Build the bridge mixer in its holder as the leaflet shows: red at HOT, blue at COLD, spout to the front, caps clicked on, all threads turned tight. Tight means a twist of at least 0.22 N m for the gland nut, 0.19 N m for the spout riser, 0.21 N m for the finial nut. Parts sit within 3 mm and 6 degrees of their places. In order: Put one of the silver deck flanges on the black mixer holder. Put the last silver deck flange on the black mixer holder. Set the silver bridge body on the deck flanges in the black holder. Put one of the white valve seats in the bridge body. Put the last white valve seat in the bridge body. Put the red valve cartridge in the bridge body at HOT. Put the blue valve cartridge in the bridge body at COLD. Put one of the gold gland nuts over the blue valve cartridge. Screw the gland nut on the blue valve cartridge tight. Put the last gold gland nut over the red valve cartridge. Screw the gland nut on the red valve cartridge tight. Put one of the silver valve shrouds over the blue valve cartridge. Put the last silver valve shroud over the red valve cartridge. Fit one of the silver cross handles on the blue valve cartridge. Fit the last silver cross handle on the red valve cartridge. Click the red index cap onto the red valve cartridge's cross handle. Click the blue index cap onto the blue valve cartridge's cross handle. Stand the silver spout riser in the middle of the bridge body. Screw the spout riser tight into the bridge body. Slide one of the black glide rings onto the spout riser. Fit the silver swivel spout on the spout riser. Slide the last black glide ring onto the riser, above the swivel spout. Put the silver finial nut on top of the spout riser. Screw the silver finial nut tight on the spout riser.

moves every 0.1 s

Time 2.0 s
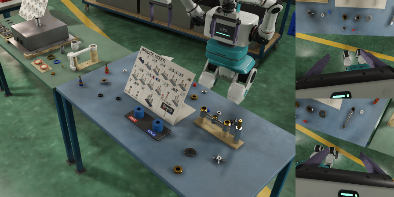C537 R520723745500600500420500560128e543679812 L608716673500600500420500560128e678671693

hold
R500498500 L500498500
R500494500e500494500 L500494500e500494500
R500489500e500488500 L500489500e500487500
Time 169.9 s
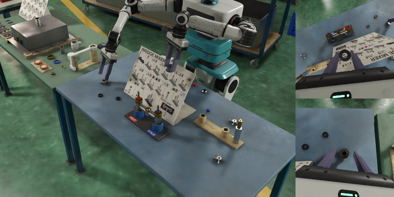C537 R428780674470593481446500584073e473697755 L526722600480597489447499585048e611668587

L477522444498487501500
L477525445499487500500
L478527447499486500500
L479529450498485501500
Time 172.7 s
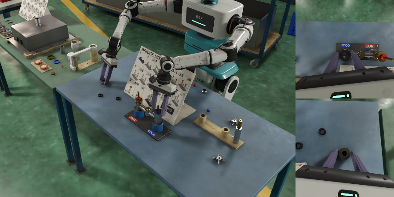C537 R428790674470593481446500584047e473701753 L511764563485597481421500561048e595690589

L500503500
R500500500
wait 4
L500502500500500500514
R500498499 L500499500
R502489494500499500500 L500490500
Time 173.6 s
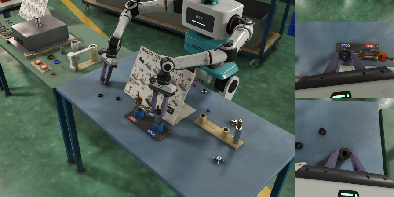C537 R428790674470594481446500584048e473701753 L511764563485597481421500561048e595691589

R505479486 L500477500
R511472472500496500500 L500464500
R516469459500494501500 L502460499500499499500
R520468452500494500500e500486467 L506468497501494499500
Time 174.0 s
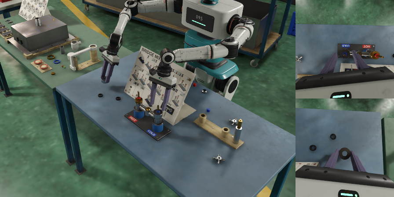C537 R433779662471593479442500581048e473698746 L511750563485597481420500560062e595684590

R523469450500495500500e502486462 L510480494502488499500
R526470449500495500500e505488461 L515489489503480498500
R527471449500495500500e507489460 L518495488505473498500
R529472451500495500500e510490459 L522499487505469498500
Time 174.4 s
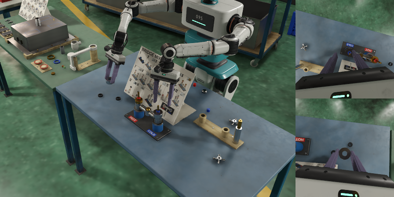C537 R444765640473594477436500576048e475692728 L517744559493598482406499535062e595681590

R531473452499495501500e513488459 L526502484505468498500
R534474452499495501500e516488460 L529505482506469499500e507502497
R535475453500495500500 L532508480506469500500e512501494
R537475454499495500500 L532508479505468501500
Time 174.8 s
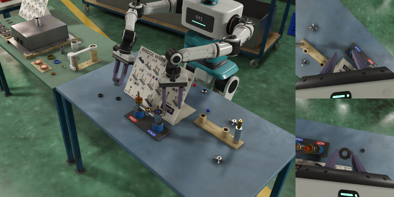C537 R458754618474593475430500571048e482687710 L530746551501599490401500487062e597681589

R539477456499495500500 L534513478505468501500
R541478458500495500500 L534514477505469502500
R541481460500494500500 L535516477505469503500
R536487466499494501500 L535517476505469504500
